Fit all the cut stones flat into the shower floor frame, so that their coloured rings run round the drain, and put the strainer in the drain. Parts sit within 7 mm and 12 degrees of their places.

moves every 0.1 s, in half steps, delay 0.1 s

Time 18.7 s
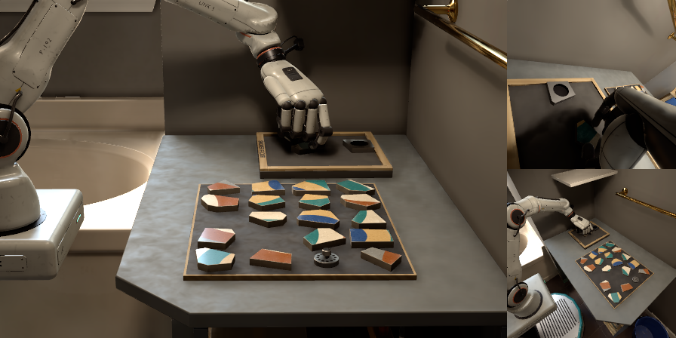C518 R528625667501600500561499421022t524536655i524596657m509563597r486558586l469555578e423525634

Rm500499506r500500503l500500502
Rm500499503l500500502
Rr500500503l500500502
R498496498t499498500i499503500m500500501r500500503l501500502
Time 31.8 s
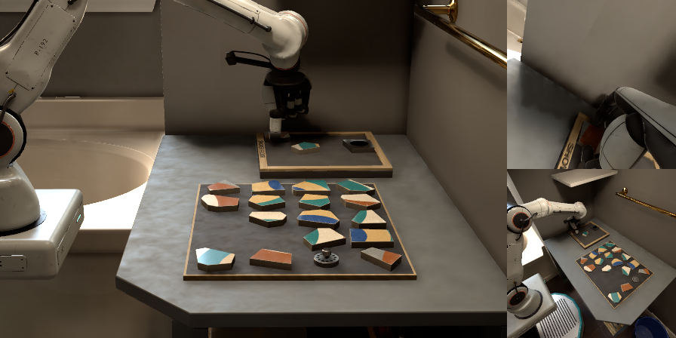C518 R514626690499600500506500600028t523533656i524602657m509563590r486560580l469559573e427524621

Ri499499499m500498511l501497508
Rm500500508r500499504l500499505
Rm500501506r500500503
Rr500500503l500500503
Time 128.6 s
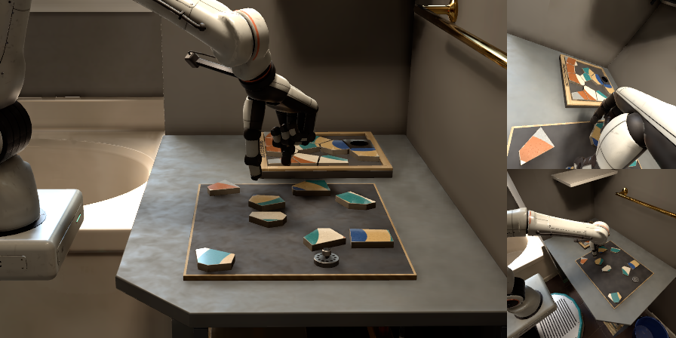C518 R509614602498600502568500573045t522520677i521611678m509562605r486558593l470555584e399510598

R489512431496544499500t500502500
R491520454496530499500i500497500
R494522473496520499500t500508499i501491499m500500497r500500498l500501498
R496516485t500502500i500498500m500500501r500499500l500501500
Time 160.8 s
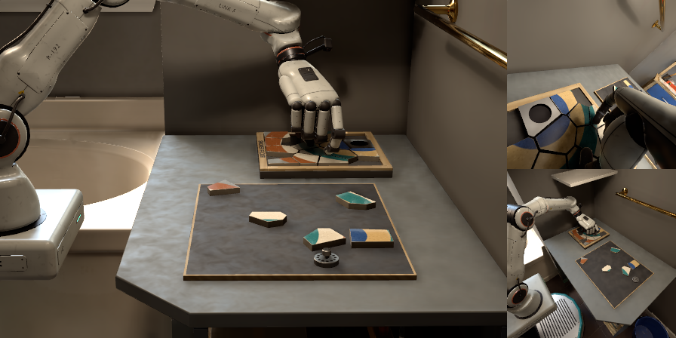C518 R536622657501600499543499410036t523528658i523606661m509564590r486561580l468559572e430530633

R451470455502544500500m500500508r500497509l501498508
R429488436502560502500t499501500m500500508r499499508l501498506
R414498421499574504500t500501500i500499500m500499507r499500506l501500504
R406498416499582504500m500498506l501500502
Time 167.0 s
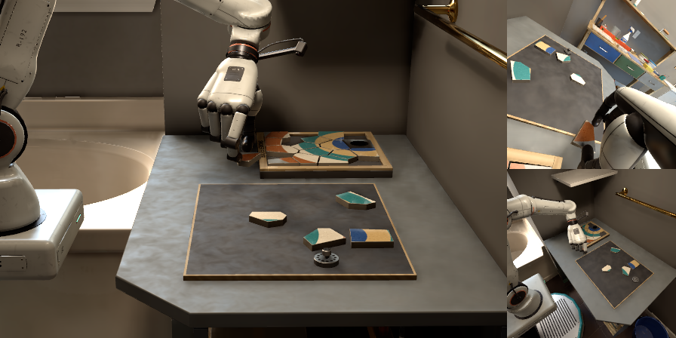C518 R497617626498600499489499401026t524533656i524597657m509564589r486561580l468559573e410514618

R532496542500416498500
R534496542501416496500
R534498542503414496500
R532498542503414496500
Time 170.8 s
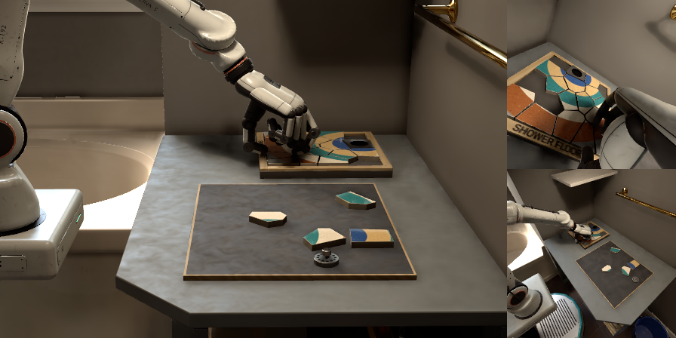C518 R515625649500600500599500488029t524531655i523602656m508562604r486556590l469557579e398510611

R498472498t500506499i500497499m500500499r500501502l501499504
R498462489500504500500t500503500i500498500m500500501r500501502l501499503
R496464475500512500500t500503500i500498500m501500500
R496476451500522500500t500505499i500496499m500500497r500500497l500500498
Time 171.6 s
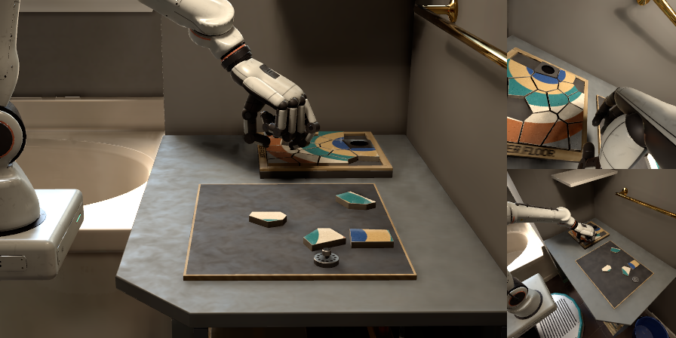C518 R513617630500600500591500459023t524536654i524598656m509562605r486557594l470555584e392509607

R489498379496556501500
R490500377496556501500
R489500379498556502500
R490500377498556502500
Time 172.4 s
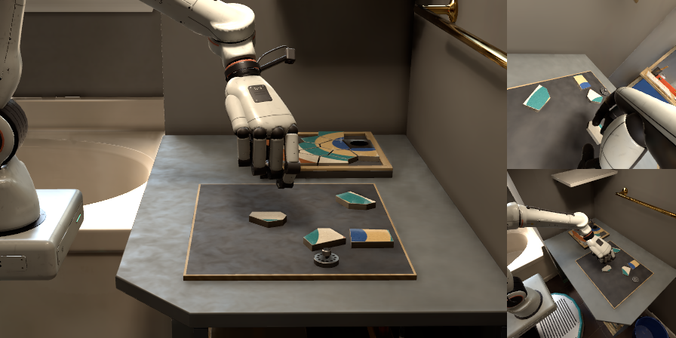C518 R509617579500600501533501406024t524535654i524598656m509562605r486557594l470555584e400510604

R496524451498524502500
R498520473498514502500
R498510489
R498502498
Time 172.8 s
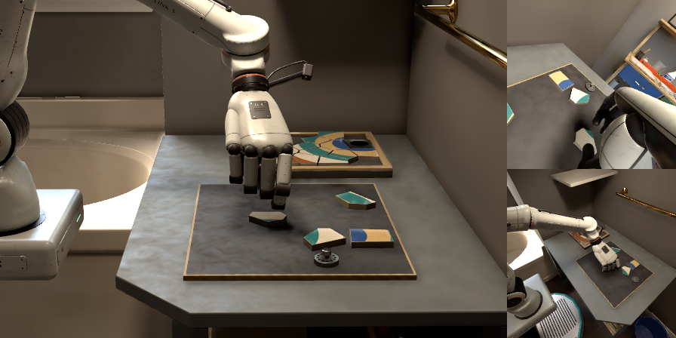C518 R509622570499600501518501402024t524535654i524598656m509562605r486557594l470555584e405511603

hold
hold
hold
hold
R498500502
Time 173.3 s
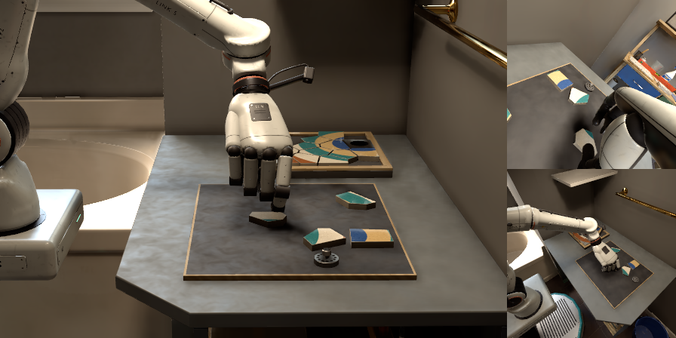C518 R509622570499600500518500402024t524535654i524598656m509562605r486557594l470555584e405512603

hold
hold
hold
R498508500500500498500
R498518500
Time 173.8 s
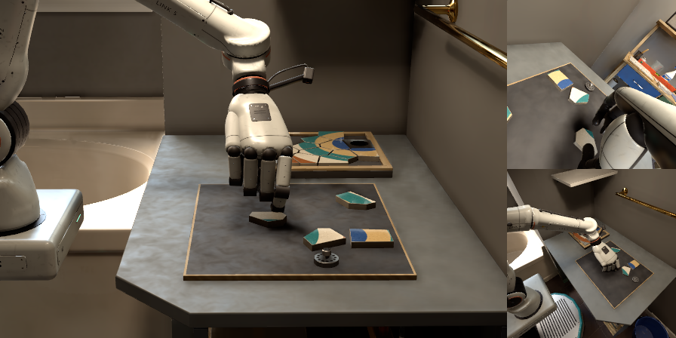C518 R509623570499600500518500402024t524535654i524598656m509562605r486557594l470555584e405512603

R498524500
R498522500
R498514500
R500506500
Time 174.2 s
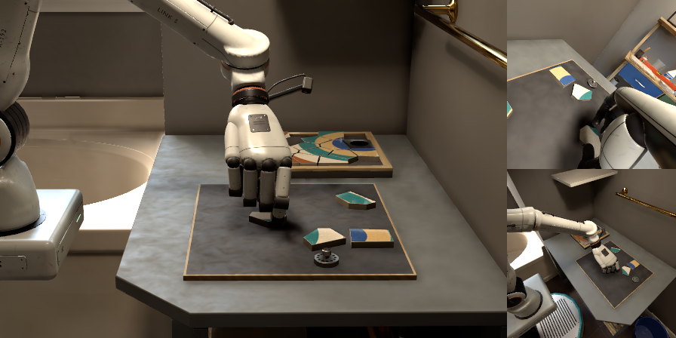C518 R508627570499600500518500402024t524535654i524598656m509562605r486557594l470555584e407512603

hold
R498500498
hold
hold
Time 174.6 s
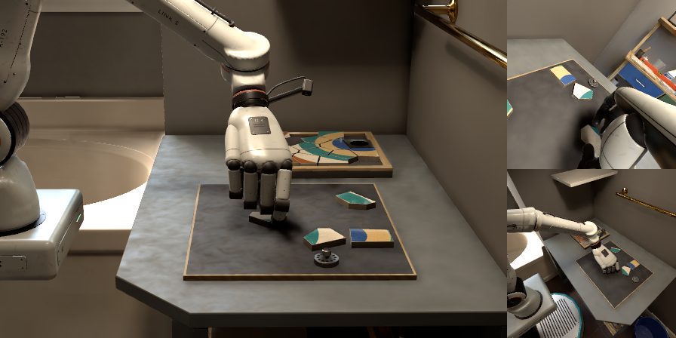C518 R509628570499600500518500402024t524535654i524598656m509562605r486557594l470555584e408512603

Rt500504500i500498500
Rt501506500i501496500
Ri501496500
Rt500499500i500500501
Rt500504498i500495498m500500498r500500498l500500499
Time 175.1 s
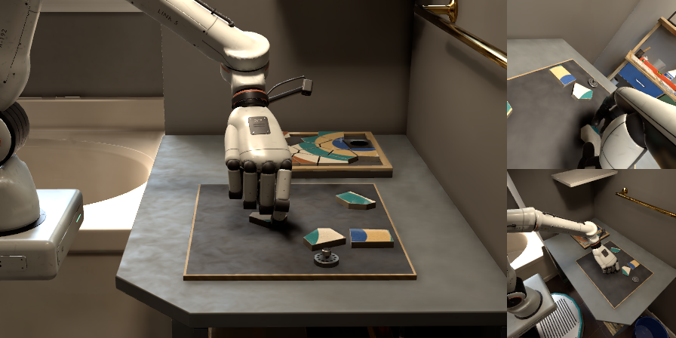C518 R509628570499600500518500402020t524538655i524596657m509562605r486557593l470555584e407512603

Rt500509496i501490496m500499495r500500496l501500496
Rt501513496i502487495r500500496l501501496
Rm500500495r500500496l501501496
Rt501514496i502486495m500500495r500500496l501501496
Rt501514495r500500496
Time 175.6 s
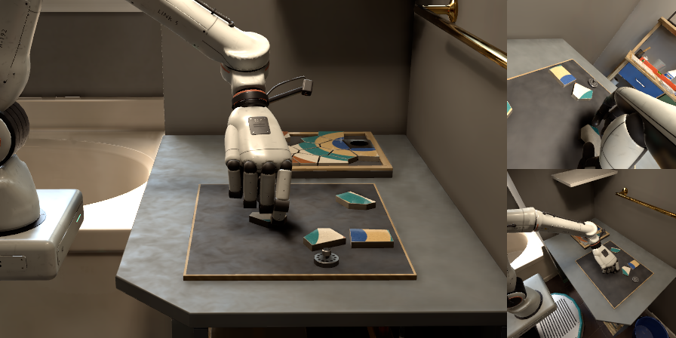C518 R508628570499600500518500402020t524538655i524596657m509561598r486557588l470557579e407512603

Rm500500496r500501496l500501497
R498498500m500500496r499501496l500501497
R498486500
R499470504m500501496r499501496l500501497
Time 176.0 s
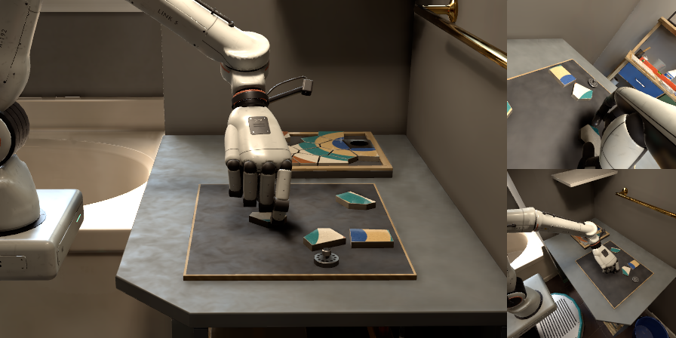C518 R508627570499600500518500402020t524538655i524596657m509561593r486558583l470558575e407512603

R501456516500494500500
R504452535500486500500
R506462562500474500500m500502498r500502499l500501499
R510476591500464500500
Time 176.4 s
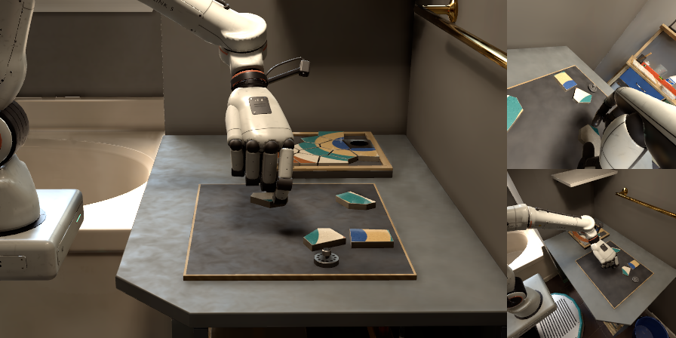C518 R510618578500600500528500404020t524538655i524596657m509563590r486559580l469559573e401510604

R513490609500456500500
R515496618500452500500r500502499
R515498622502450500500
R514498626502450500500
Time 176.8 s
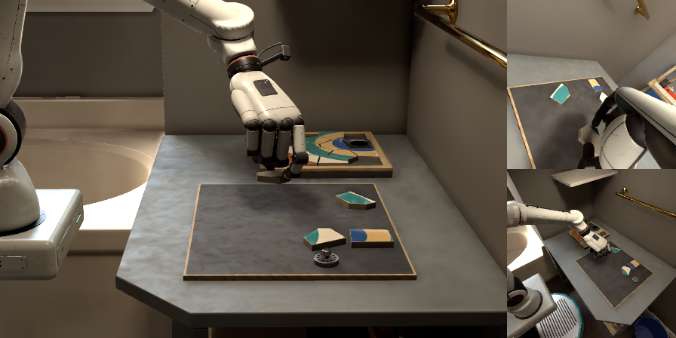C518 R513617603499600498559499420021t524538655i524596657m509564589r486561579l469560572e397510607

R514498624504450501500
R517498622504450499500
R517498622504450499500
R514498624504450501500
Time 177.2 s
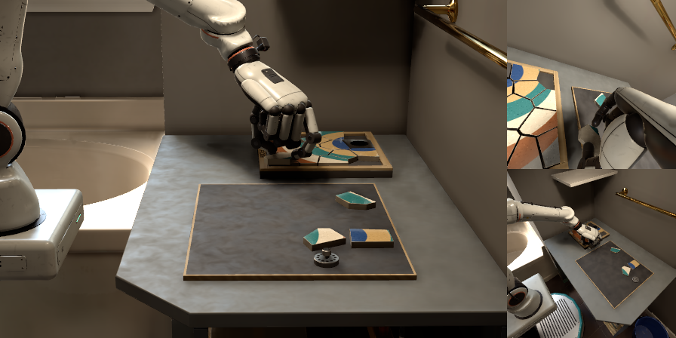C518 R516617630499600498585499447021t524538655i524596657m509564589r486561579l469560572e398510610

R514500624504450501500
R517498622504450499500
R517498622504448499500
R515498620504450499500
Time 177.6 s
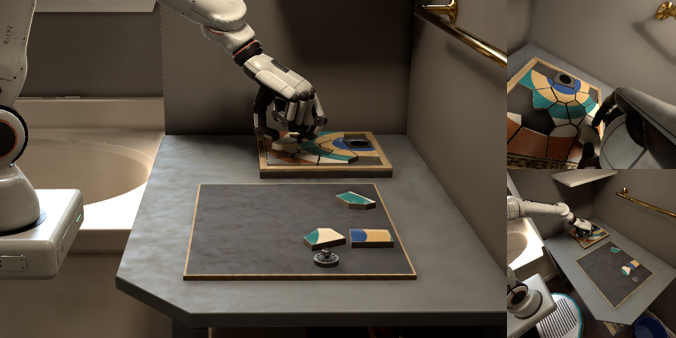C518 R520617657499600497598501482021t524538655i524596657m509564589r486561579l469560572e403512615

R513502606504456499500
R512506587504464499500
R508512560506476499500
R504516535506484499500
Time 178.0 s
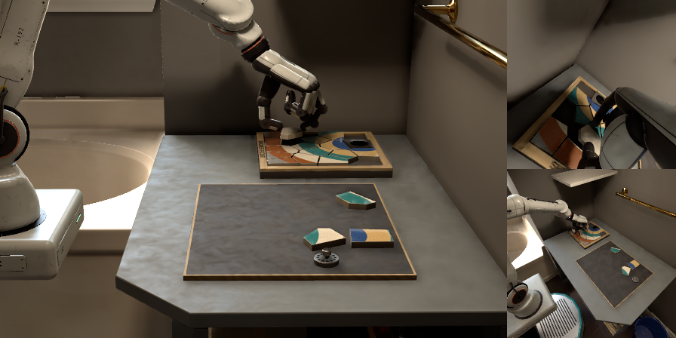C518 R523619676499600497600501509021t524538655i524596657m509564589r486561579l469560572e408514620

R502510514
hold
hold
hold
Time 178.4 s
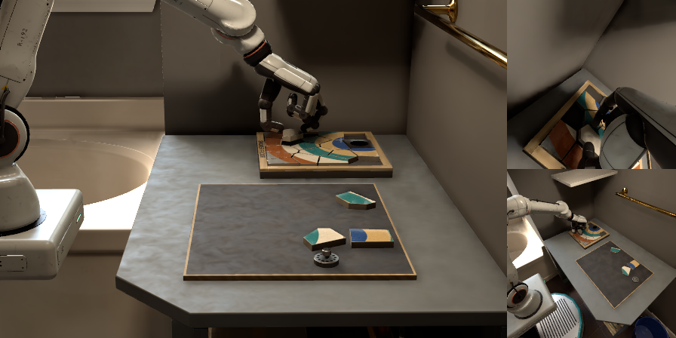C518 R523621678499600499599501512021t524538655i524596657m509564589r486561579l469560572e409515621

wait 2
R499498496
R499498496500500500500
hold
R498496498
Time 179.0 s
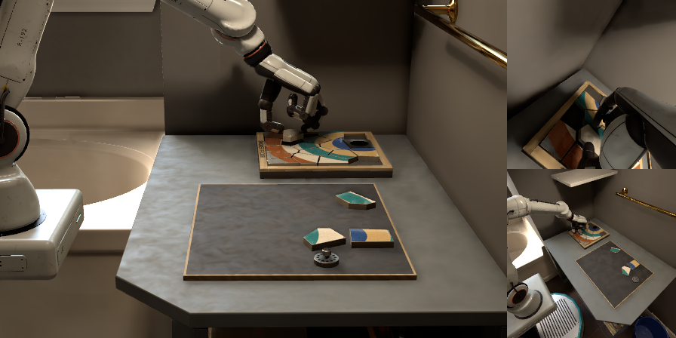C518 R523621678499600499599501512021t524538655i524596657m509564589r486561579l469560572e409515620

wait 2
R498502498
R496508497500498500500
R496514497
R498514498
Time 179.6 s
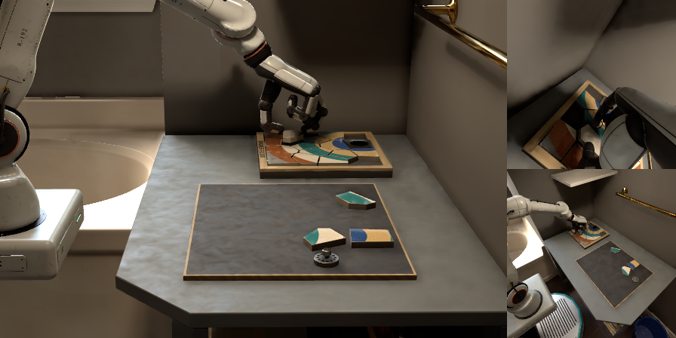C518 R523622678499600499599501513021t524538655i524596657m509564589r486561579l469560572e410515621

R498512498
R498506498
R498502498500500498500
hold
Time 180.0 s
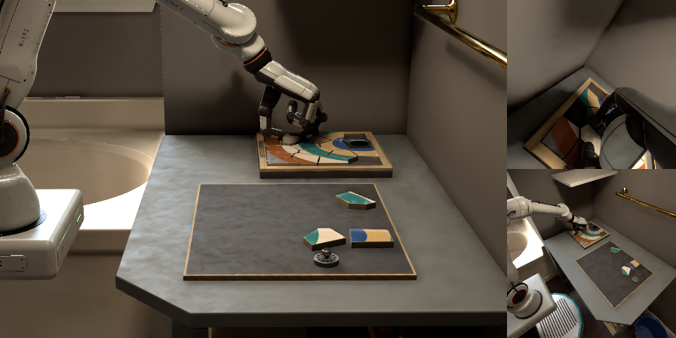C518 R523625678499600499599501513021t524538655i524596657m509564589r486561579l469560572e410515621

hold
Rt500510497i502489496
Rt500504499i501496499
Rt500499500i500501500
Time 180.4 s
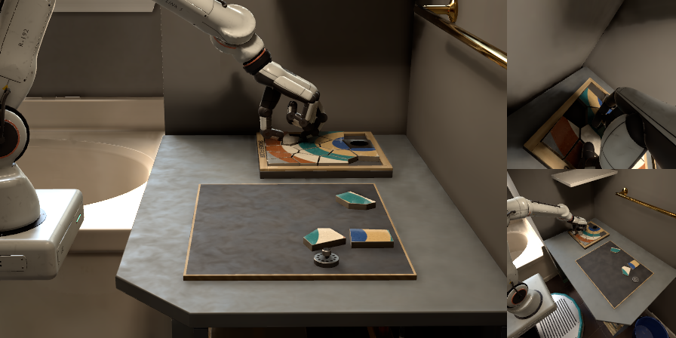C518 R523625678500600499599500513021t524538655i524596657m509564589r486561579l469560572e410515621

hold
hold
Rm500499505r500498503l501498503
Ri500499500m500498510r500496505l501497504
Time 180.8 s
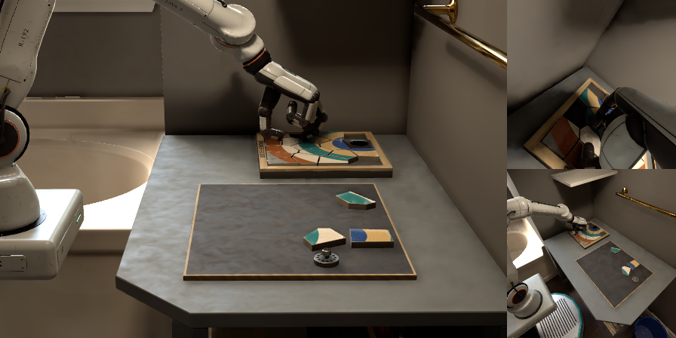C518 R523625678500600499599500513022t524537655i524597657m509564590r486561580l469559573e410515621

Rm500497511r500497509l501497508
Rm500499510r500500506l500500505
Rm500500506r500499504l500499504
Rm500501504r500500503l500500502
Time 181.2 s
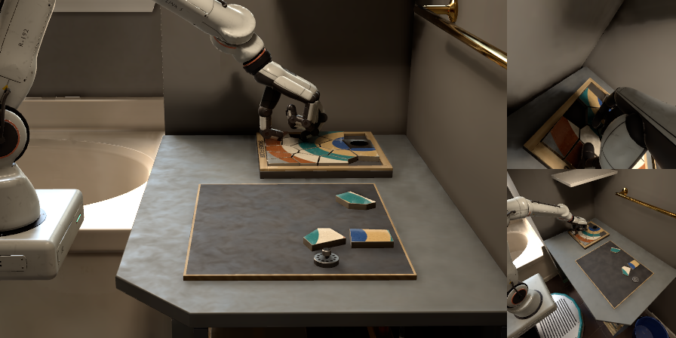C518 R523625678500600499599500513021t524537655i524596657m509561603r486558588l469557580e410515621

Rr500500503l501500502
Rr500500503l501500502
R498496498t499497500i499504500m500500501r500500503l501500502
R498488498t499496500r500499502l500500502
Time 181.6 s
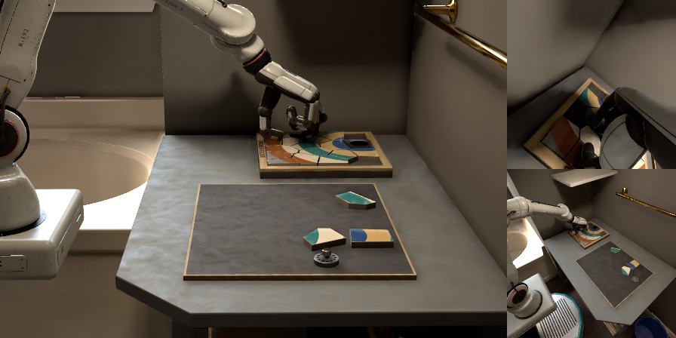C518 R523625678500600499599500513022t524536655i524597657m509562605r486558592l470556583e410515621

R499478494500502500500l500499502
R500462478500504500500
R501456454500510500500
R501470421500516500500
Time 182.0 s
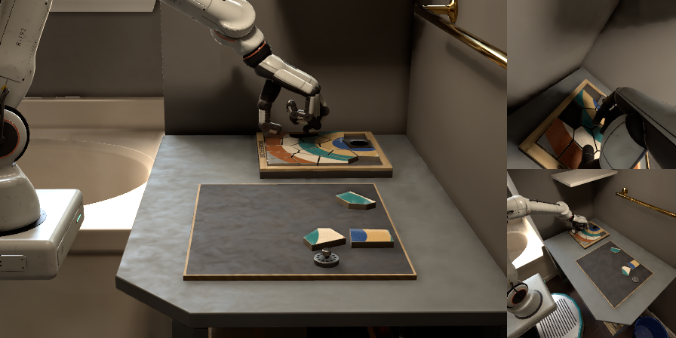C518 R523618673500600499600500509027t523533655i523600657m509562605r486557593l469555585e407514618

R501490397500522500500
R504500379500526502500
R505498367500528502500
R504498363498528500500
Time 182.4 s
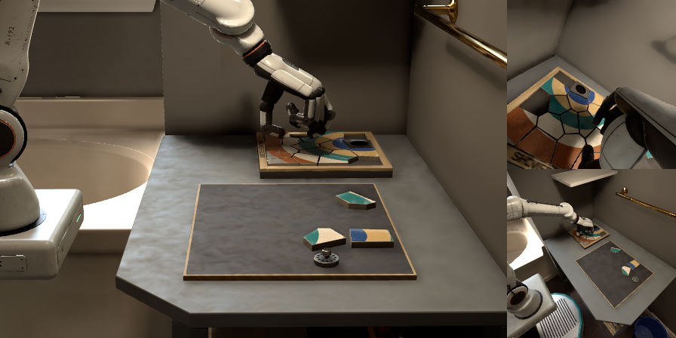C518 R524617649499600500600501491027t523533655i523600657m509562605r486557593l469555585e402511612

R502500363498530500500
R502500365498530500500
R504500365496530501500
R504498365496530501500
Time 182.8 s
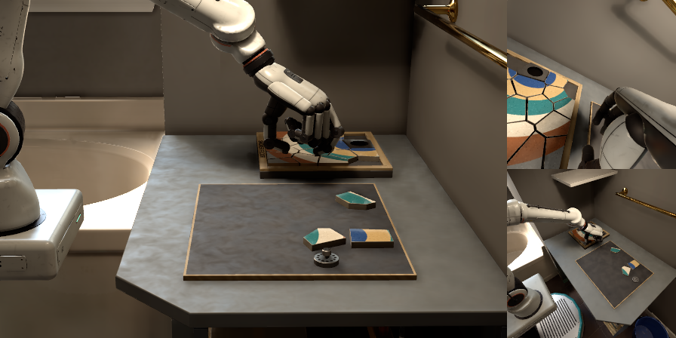C518 R525617620499600501595501470027t523533655i523600657m509562605r486557593l469555585e399510607

R504498363498530500500
R504498365498528500500
R504500365496528501500
R505500367496530501500
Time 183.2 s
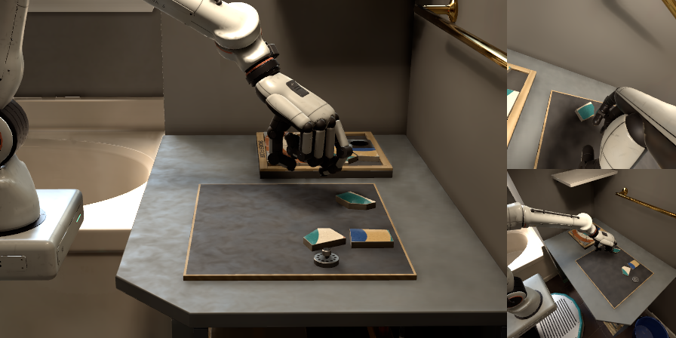C518 R526617591499600501587502450027t523533655i523600657m509562605r486557593l469555585e400510603

R504500365496530499500
R504498365496530499500
R505500371496528499500
R505506385496524499500
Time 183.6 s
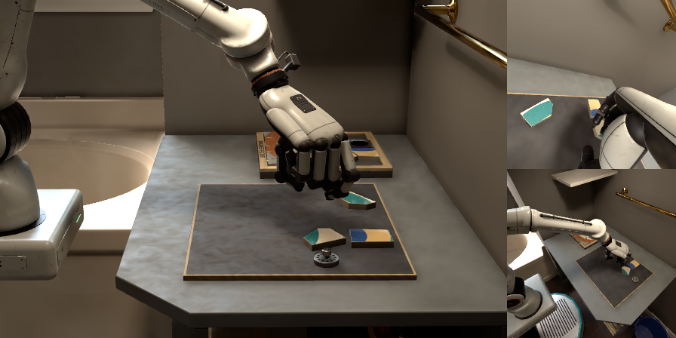C518 R527617562499600501574502432027t523533655i523600657m509562605r486557593l469555585e406512598

R503514409496520499500
R500522437496514499500
R500522464496508499500
R500514486
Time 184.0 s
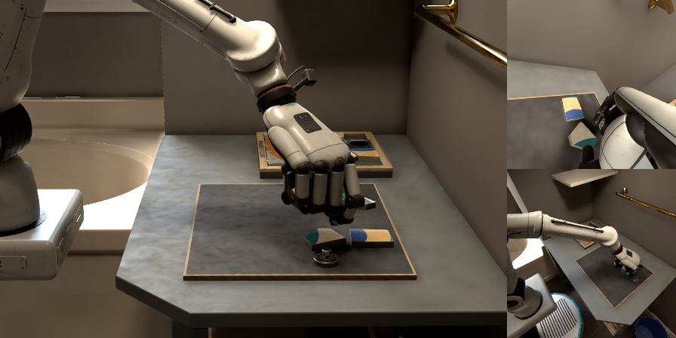C518 R527621548499600501566502425027t523533655i523600657m509562605r486557593l469555585e411514594

R501502496498502500500
hold
hold
R498500502
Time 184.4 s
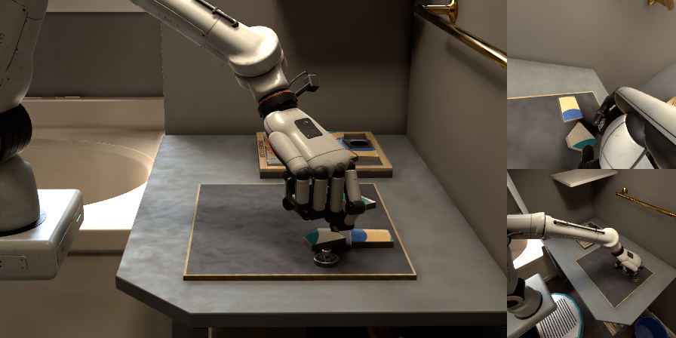C518 R528622547499600500565501424027t523533655i523600657m509562605r486557593l469555585e412514594

hold
R498506502
R498516502
R498522502
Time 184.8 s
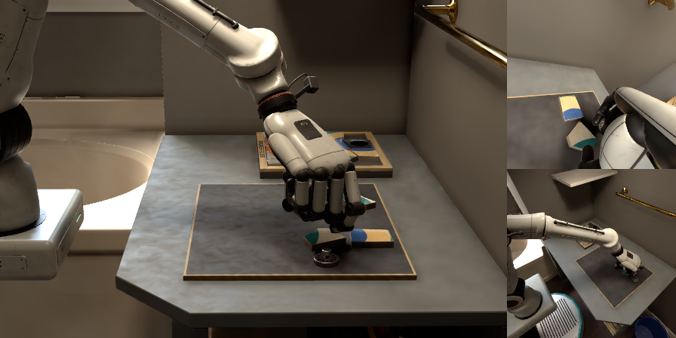C518 R527624547499600500565501424027t523533655i523600657m509562605r486557593l469555585e412514594

R498522502
R498516500
R498510500
R500504500498500498500
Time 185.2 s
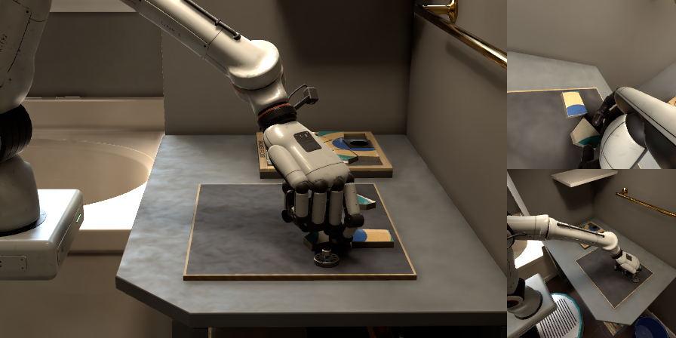C518 R527628547499600500565501424027t523533655i523600657m509562605r486557593l469555585e414515594

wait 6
R498498502
hold
R498498502
hold
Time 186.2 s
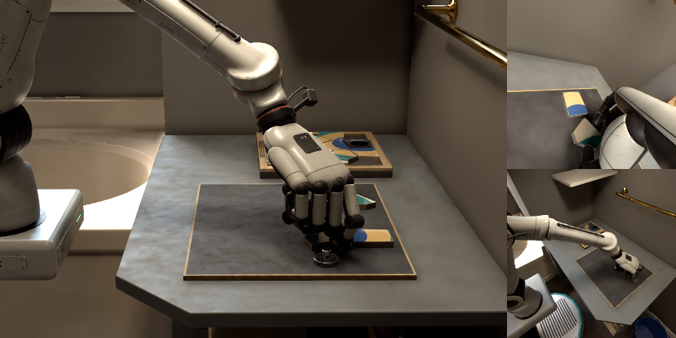C518 R528628548499600499565500424027t523533655i523600657m509562605r486557593l469555585e414515594

hold
Rt501507500i500498500
Rt501508500i500497500
Ri501494500
Rt500498499i500499499
Rt500503497i501494497m500500498r500500498l501501498
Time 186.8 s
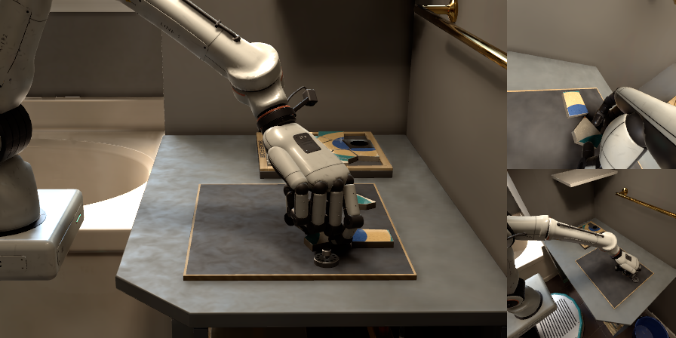C518 R528628548499600499566500424020t524538656i524598657m509562605r486557593l469555585e414515594

Rt501509496i502490495m500499495r500500496l501501496
Rt501513496i502487495r500500496
Rm500500495r500500496l501501496
Rt501514496m500500495r500500496l501501496
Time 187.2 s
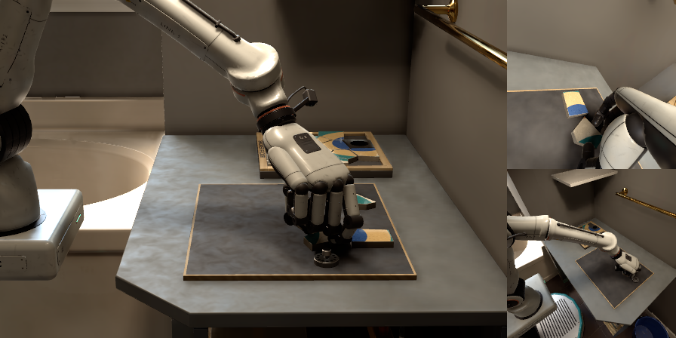C518 R528628548499600499566500424020t524537654i524597656m509561601r486557590l470556581e414515594

Rr500500496
Ri502486495m500500496r500501496l500501497
R498496500m500500496r500501496l500501497
R498482502
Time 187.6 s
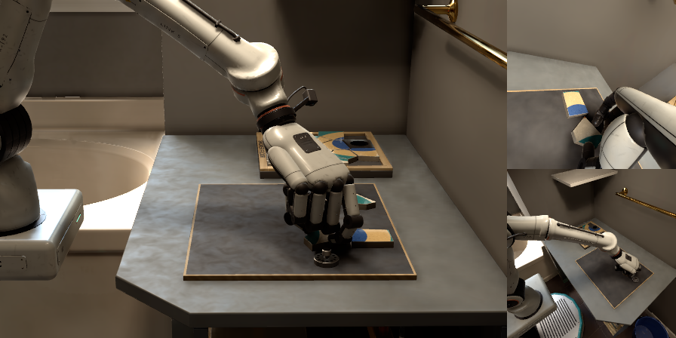C518 R528628548499600499566500424020t524538655i524597657m509561595r486557584l470558576e414515594

R499468506500496500500m500501496r499501497l500501497
R498454522500488500500
R499452544500476500500
R500462575500460500500m500502498r500502498l500501499
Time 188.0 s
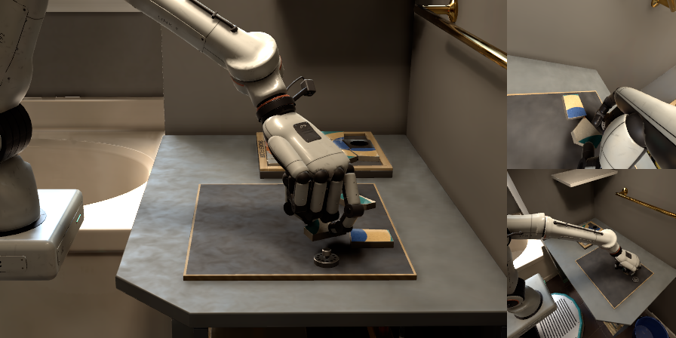C518 R528621551499600499570500429021t524538655i524597657m509562591r486558581l469559573e409513596

R500478599502446500500
R500490609502442500500
R501496608502442498500
R503498606504442499500
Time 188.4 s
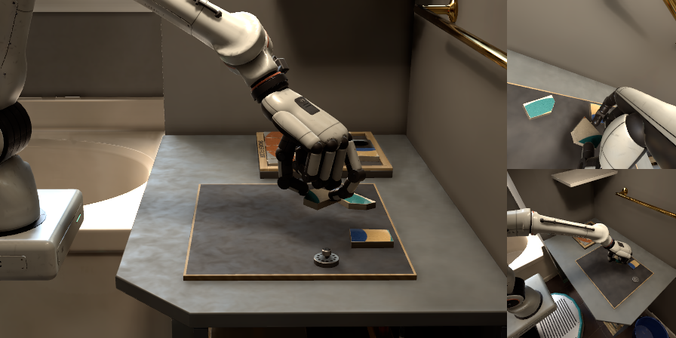C518 R528617572499600498592500461022t524538655i524597657m509564589r486560580l469560572e402511599

R501498604504444499500
R501498604504444499500
R501498604504444501500
R503498606504442501500
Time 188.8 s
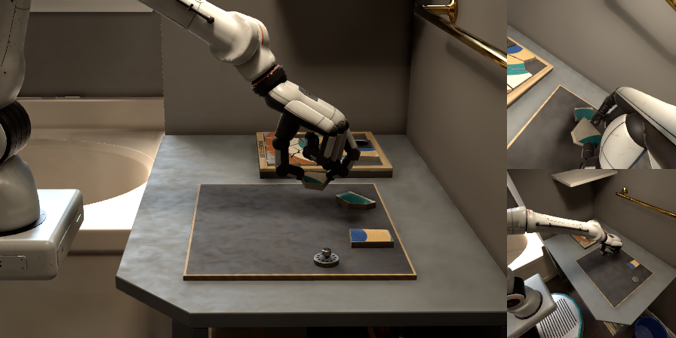C518 R529617595500600498600500503022t524538655i524597657m509564589r486560580l469560572e402511601

R501498616504438501500
R502498626506432499500
R503498632506428499500
R502500636506428501500
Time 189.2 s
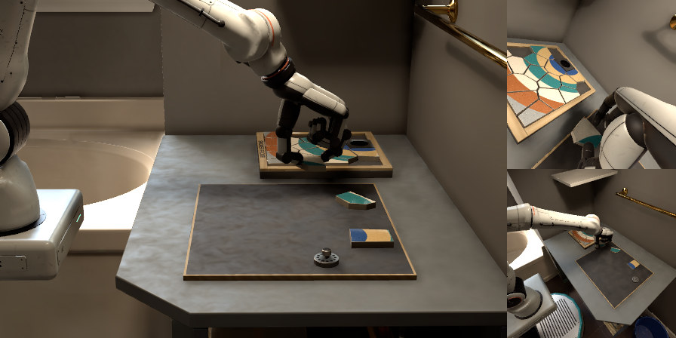C518 R529617620500600498587501549022t524538655i524597657m509564589r486560580l469560572e409513603

R502500638506426501500
R502498636506426501500
R502498636504428501500
R502500636504428501500
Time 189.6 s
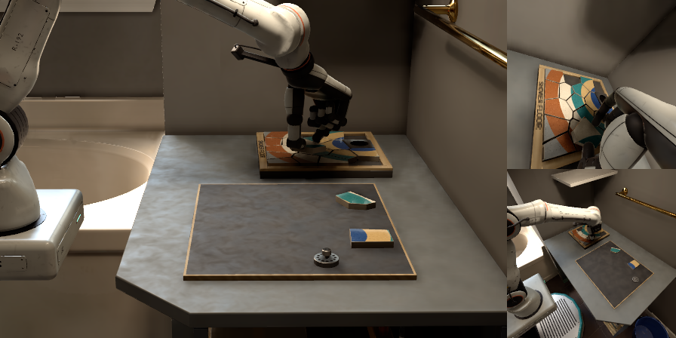C518 R530617650500600499548501588022t524538655i524597657m509564589r486560580l469560572e423519609

R501500632506428503500
R501500628504430503500
R502504614504440501500
R500510597504448501500
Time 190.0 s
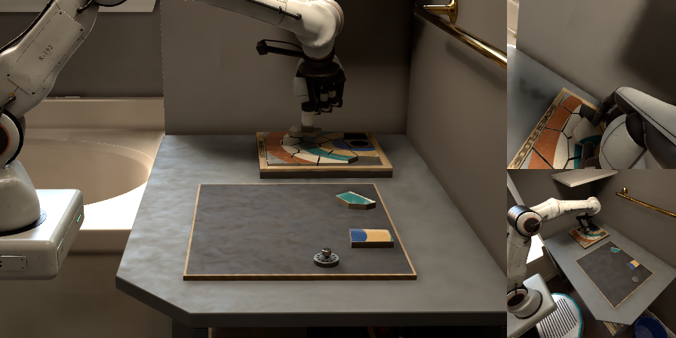C518 R531617678500600499497501600022t524538655i524597657m509564589r486560580l469560572e441534620

R501516569504462503500
R499518542502478502500
R499512518502490500500
hold
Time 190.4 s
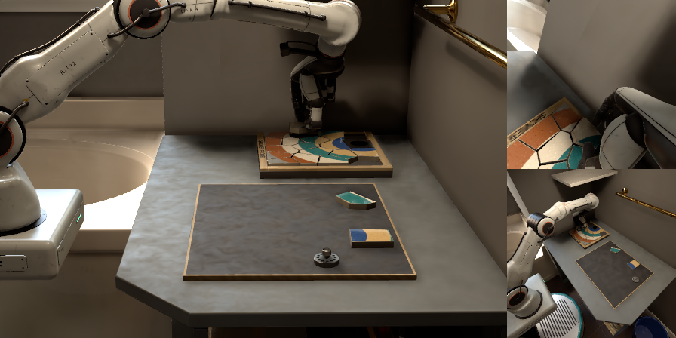C518 R531621692499600500472500596022t524538655i524597657m509564589r486560580l469560572e449546627

R498496498
hold
R498498500502500500500
R498498498
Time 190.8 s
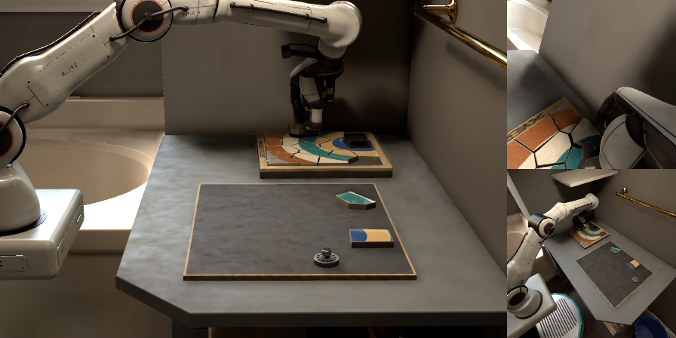C518 R531621692500600500472499596022t524538655i524597657m509564589r486560580l469560572e449546627

R498500498
R500504498500498500500
R500510498
R500514498
